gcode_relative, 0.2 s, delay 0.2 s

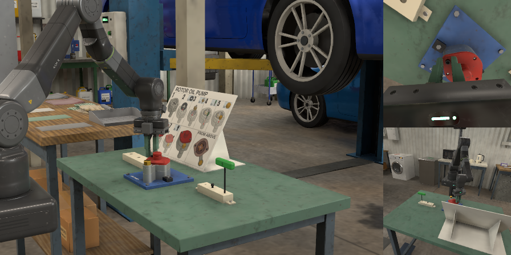R 596 208 882, 0 0 -100, 65 -76 0, 16. Base. Camera -172 -1338 1298, 51 84 -19, 86 -52 -1

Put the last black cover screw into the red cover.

G91 G1 X0.8 Y-1.1 Z17.7 A-0.1 B0.1 C1.0 S25.6
